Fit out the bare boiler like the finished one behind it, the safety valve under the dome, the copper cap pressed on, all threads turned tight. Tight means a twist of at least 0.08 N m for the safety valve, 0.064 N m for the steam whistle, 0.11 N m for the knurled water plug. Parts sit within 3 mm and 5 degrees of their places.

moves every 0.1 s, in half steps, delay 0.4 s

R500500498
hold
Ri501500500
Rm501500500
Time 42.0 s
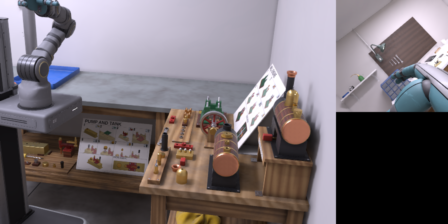C520 R401526560563493423423490437081t513490603i520589604m505590605e385561685

R502500496i502500500m502500500
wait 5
B502498501
B508494502
B516489504
B524483506
B532477509
B539471510
B545467512
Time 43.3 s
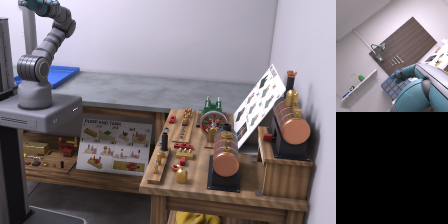C520 R403526558564493423423490437081t513490603i520589604m505590605e386561684

B550463513
B555461515
B559458516
B561457516
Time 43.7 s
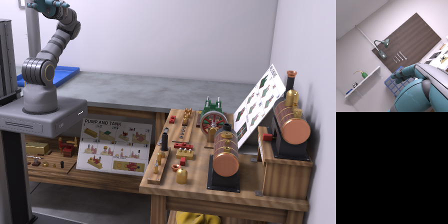C520 R415526546566493425425490435081t513490603i520589604m505590605e393561673

B561456516
B560457516
B559458516
B556460515
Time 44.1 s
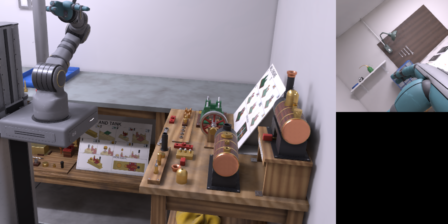C520 R435526527569493428427490432081t513490603i520589604m505590605e408561654

B553462514
B548465513
B542470511
B534475509
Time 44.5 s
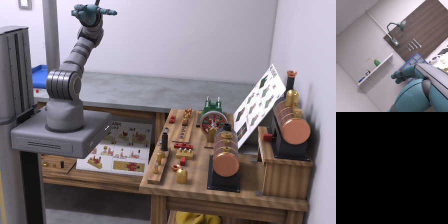C520 R458526507572493431430490429081t513490603i520589604m505590605e425561633

B527480507
B519486506
B511492503
hold
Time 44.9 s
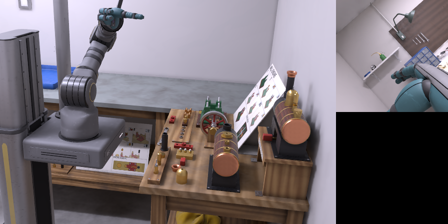C520 R476526492574493433433490427081t513490603i520589604m505590605e440561616

hold
hold
hold
hold
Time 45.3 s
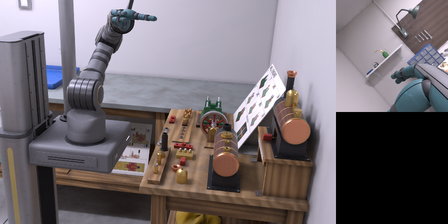C520 R483526487575493434434490426081t513490603i520589604m505590605e446561609

R502496498
R502484498e500484500
R500466498e500466500
R500452496e500450500
R500448496e500448500
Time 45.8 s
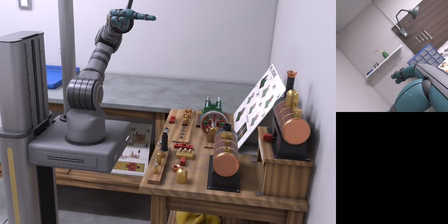C520 R483526488575493434434490426081t513490603i520589604m505590605e446561609

R502456498e500452500
R502472498
hold
hold
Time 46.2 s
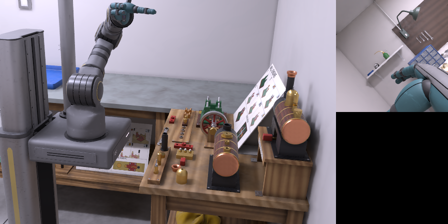C520 R483521488575493434434490426081t513490603i520589604m505590605e447556609

hold
R500502496502500502500
R501510490505500507500
R500528480513498513500
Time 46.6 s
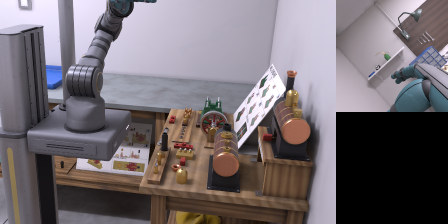C520 R483515488575493434434490426081t513490603i520589604m505590605e446550609

R499550468520494524500
R500576460528490537500
R503602454535484548500e454444457
R507630454542478561500
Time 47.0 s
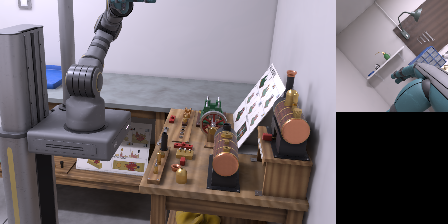C520 R483516487575495434434490426081t513490603i520589604m505590605e446550609

R512658459547468571500
R517678476550456580500
R533662508544440573500e449442412
R554630542536424558500e448456418
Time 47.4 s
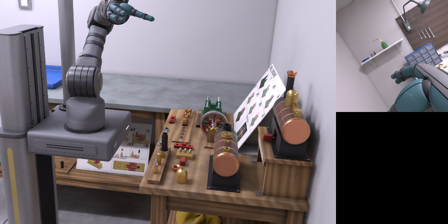C520 R483528482577520439440489421081t513490603i520589604m505590605e440542604

R571600572528410543500e452468422
R577588589522400535500e456472419
R574582598517394530500e469476416
R569576604512390523500
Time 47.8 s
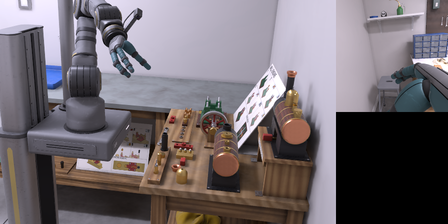C520 R485559478568567470466493406081t513490603i520589604m505590605e430530589

R561568607506390517500
R553560606503394508500
R546550599500400500500
R538542593497410494500e524492442
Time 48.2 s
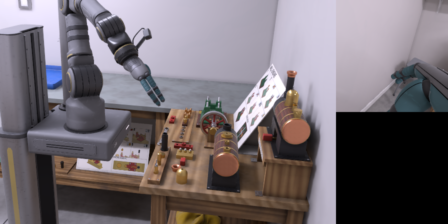C520 R497577494553583518524506403081t513490603i520589604m505590605e423525575

R531534582495418489500e525494450
R525526571495430487500e524496460
R520522556495442487500e527498471
R515516544497454488500
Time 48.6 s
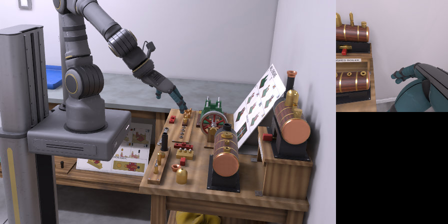C520 R506589514524586546577512438081t513490603i520589604m505590605e424522562

R511512533497468490500
R506506519499480494500
R503504510
hold
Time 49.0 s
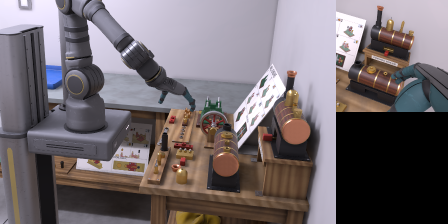C520 R510594527507586550597505478081t513490603i520589604m505590605e428521555

R502500500500500500500
hold
hold
hold
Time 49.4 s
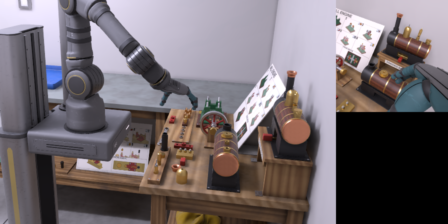C520 R511596532503587550600500494081t513490603i520589604m505590605e431521553

hold
R502498496
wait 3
R497522514492484499500t500502501i500495501m500498500
R491546529484468496500t500507501i500490501m500492500
R483580550472446495500t500512501i500486501m500488500
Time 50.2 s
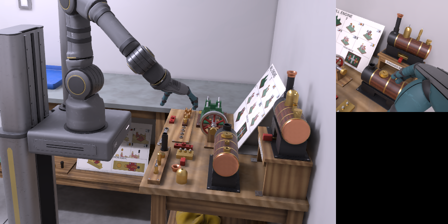C520 R512596532503587550600500494081t513490603i520589604m505590605e431521553

R477602564465432492500t500511501i500488500m500488500
R470620575457418487500t500509500i500489500m500488500
R467628581458412481500t500505499i500490500m500488500
R466624577460414478500t500504498i500496500m500489500
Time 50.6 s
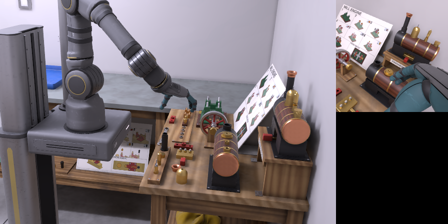C520 R511601535498589545600499506077t513493604i520581606m505584605e432521553

R468612571466422476500t500508500i500495500m500495500
R476588554474440479500t500502500i500499500m500499500
R484564538484456484500t500511500i500492499m500494499
R492534519491474491500t500501500i500499500m500498500
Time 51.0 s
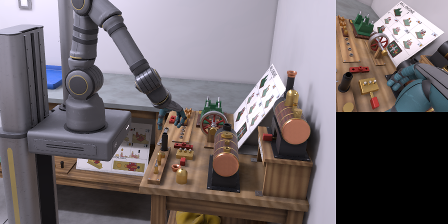C520 R505622547491598518585498553051t513505605i520567606m505569605e440522551

R497514508t500504500
hold
hold
hold
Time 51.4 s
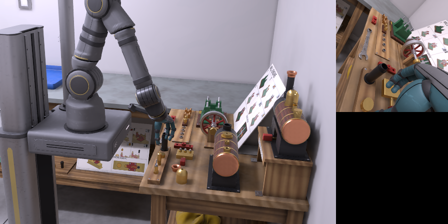C520 R501637556499600501561500579037t513513605i520562605m505563605e451524551

hold
R498518498
R496538500
R496552500
R498552500
R500546498
